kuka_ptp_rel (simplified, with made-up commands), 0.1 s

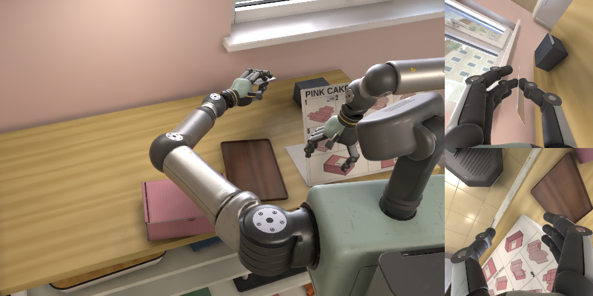R joints 127 25 -99 122 -71 24 141, 431 -29 1038, 12 13 -98, 63 76 18, 83, tips 0 -51 145, 23 50 147, 0 50 147, -23 49 147. L joints 87 34 -109 66 19 22 115, 823 68 1032, 58 -81 -6, -31 -15 -94, 0, tips 0 7 145, 23 -20 147, 0 -7 145, -23 -19 147. Torso joints 658. Base. Camera -471 432 1920, 73 -13 -67, -15 -99 3

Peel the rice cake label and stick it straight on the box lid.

R: PTP_REL {A1 -0.04, A2 0.13, A3 -0.07, A4 -0.02, A5 0.02, A6 -0.02, A7 -0.14}
R: GRIP(83.4)
L: PTP_REL {A1 -0.03, A2 -0.14, A3 0.00, A4 -0.16, A5 -0.04, A6 0.02, A7 0.02}
SET_base({forward -6.3, left 10.0, turn_left 3.12})
